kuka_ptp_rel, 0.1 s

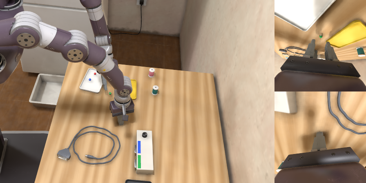R joints -4 78 25 43 -1 33 -101, 545 -158 796, 1 -1 -100, -96 -27 -1, 0. L joints -7 69 25 72 -88 -29 25, 500 22 828, 16 -51 -84, 96 27 2, 35. Torso joints 838. Camera 444 -1067 1974, 12 67 -73, 99 -7 9

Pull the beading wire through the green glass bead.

R: PTP_REL {A1 0.28, A2 0.13, A3 -0.10, A4 -0.11, A5 0.01, A6 0.09, A7 -0.29}
R: GRIP(0.3)
L: PTP_REL {A1 0.76, A2 -2.17, A3 0.57, A4 1.86, A5 -0.11, A6 -0.11, A7 -0.70}
L: GRIP(37.9)
